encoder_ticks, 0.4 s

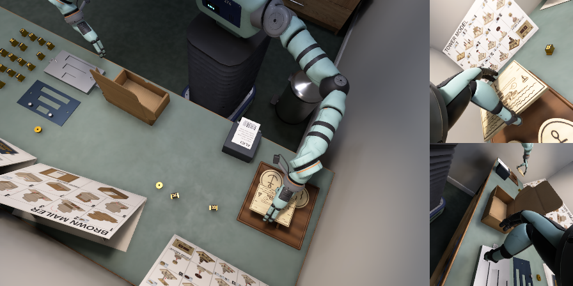R joints 57 77 -33 94 140 -89 -25, 517 -296 129, 0 0 -100, 22 98 0, 62, tips 12 2 105, 17 77 106, 3 76 105. L joints 55 86 -41 67 102 -59 24, 599 578 115, 3 1 -100, -98 -20 -3, 81, tips 13 9 103, 19 -103 97, 3 -94 104. Torso joints 177. Base. Camera 860 437 1022, -32 -15 -93, -59 80 8
2693,2923,1672,3118,3638,1032,1762,62,12,2,105,17,77,106,3,76,105,2675,3027,1580,2813,3207,1375,2321,81,13,9,103,19,-103,97,3,-94,104,177,0,0,2048

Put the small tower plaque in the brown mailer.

2693,2923,1672,3118,3638,1032,1762,62,12,2,105,18,77,106,3,76,105,2635,3118,1562,3120,3087,1384,2614,80,13,-1,106,20,-103,97,4,-83,105,177,0,0,2048
